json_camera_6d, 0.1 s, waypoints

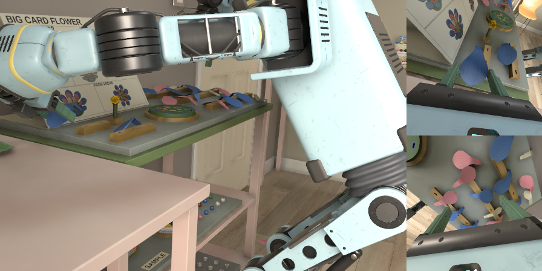R -19 -261 1483, -19 92 34, -61 -38 69, 110. L -329 -47 993, 32 37 87, 92 11 -39, 62. Base. Camera 1085, 5 -97 -25
{"right": {"position": [-0.019, -0.261, 1.483], "rotation": [-0.767, 0.078, -0.637, -0.614, -0.380, 0.692], "gripper": 0.110}, "left": {"position": [-0.329, -0.047, 0.993], "rotation": [0.239, -0.923, 0.303, 0.915, 0.109, -0.388], "gripper": 0.062}, "base": [0.000, 0.000, 0.000]}

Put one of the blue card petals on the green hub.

{"right": {"position": [-0.019, -0.261, 1.483], "rotation": [-0.767, 0.078, -0.637, -0.614, -0.380, 0.692], "gripper": 0.110}, "left": {"position": [-0.298, -0.096, 1.018], "rotation": [0.362, -0.837, 0.410, 0.891, 0.182, -0.416], "gripper": 0.060}, "base": [0.000, 0.000, 0.000]}
